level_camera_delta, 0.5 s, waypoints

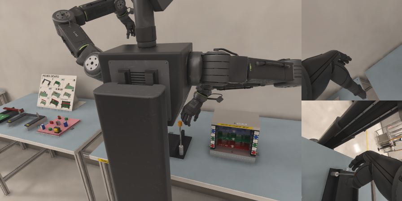R 153 494 832, -4 96 29, -80 14 -58, 31, tips 13 18 105, 18 61 105, 4 61 106, -11 61 102, -23 63 92. L -122 122 1229, 0 100 0, -36 0 -93, 81, tips 13 10 103, 18 -89 104, 3 -89 105, -11 -90 102, -24 -88 86. Base. Camera 1559, -4 40 91, 100 9 0

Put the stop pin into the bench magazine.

R448480523467516497501t500500500r500500500l500501500 L499500501 B500500500
